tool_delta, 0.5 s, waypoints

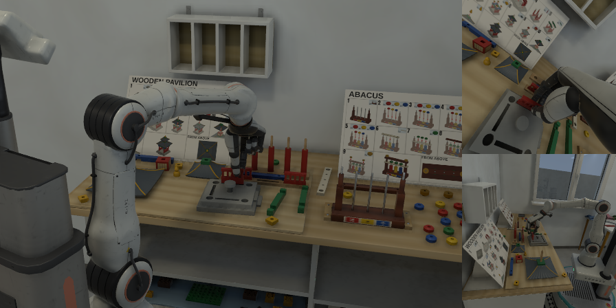R 23 656 1438, 0 100 1, 19 -1 98, 7, tips 21 52 177, 34 80 179, 9 81 178, -15 61 79, -31 60 72. Base. Camera 751, 0 39 92, 100 -1 0

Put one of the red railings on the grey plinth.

R500500506501500501493t503515495i498491497m499494497r500501500l501499501 B500500500
